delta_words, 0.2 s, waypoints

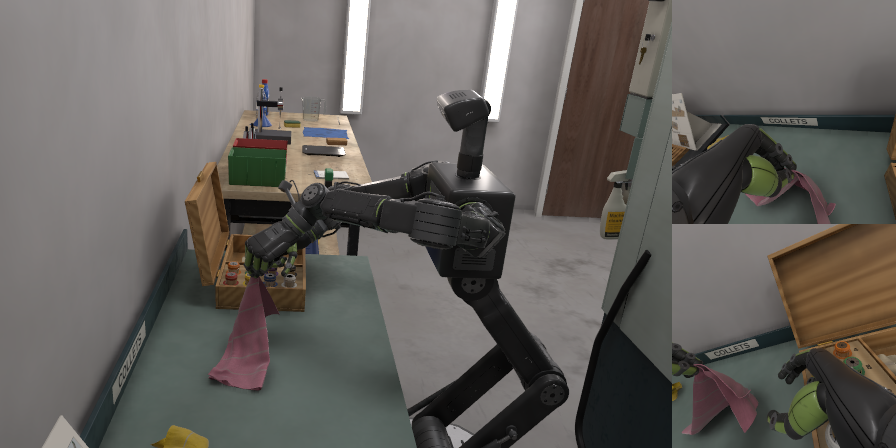R -118 661 1410, -16 58 -80, -97 7 24, 46, tips 15 16 124, 23 77 125, 7 78 125, -10 40 66, -21 39 60. L -150 595 1261, -26 95 20, 77 8 64, 0, tips 15 -41 124, 24 -48 125, 5 -43 124, -10 -42 56, -22 -42 51. Base. Camera 792, 2 35 94, 100 -7 0

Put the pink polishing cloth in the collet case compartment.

R right 5 near 2 tipaway 0 close 1t500500500i500500500m500500500r500500499l500500500 L up 1 away 2 ccw 4t504469483i494516492m499512492r500500500l501501501 B500500500
